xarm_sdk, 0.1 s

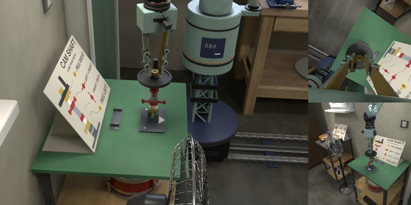R 736 -295 251, 0 0 -100, 38 -92 0, 35. Camera 1955 -280 979, -81 -1 -59, -3 100 3
arm.set_servo_cartesian([736.0, -295.0, 251.3, -179.8, 0.1, 22.4])
arm.set_gripper_position(170)

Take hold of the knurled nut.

arm.set_servo_cartesian([735.8, -294.9, 251.5, -179.8, 0.1, 42.4])
